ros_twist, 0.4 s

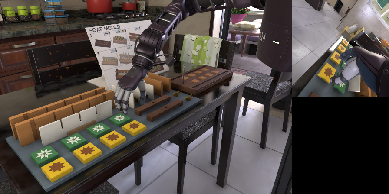R 414 -135 857, -1 0 -100, 65 76 0, 61, tips 13 3 105, 18 76 105, 3 77 105, -10 77 102, -23 78 90. Base. Camera 349 471 1166, 4 -91 -42, -100 -4 -1

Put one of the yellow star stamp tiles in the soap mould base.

twist: {linear: {x: -0.001, y: 0.002, z: -0.087}, angular: {x: 0.00, y: -0.01, z: 0.00}}
gripper: {position: 0.062}
thumb: {thumb_x: 0.000, thumb_y: 0.000, thumb_z: 0.000}
index: {index_x: 0.000, index_y: 0.000, index_z: 0.000}
middle: {middle_x: 0.000, middle_y: 0.000, middle_z: 0.000}
ring: {ring_x: 0.000, ring_y: 0.000, ring_z: 0.000}
little: {little_x: -0.001, little_y: 0.004, little_z: -0.001}
cmd_vel: {linear: {x: 0.000, y: 0.000}, angular: {z: 0.000}}
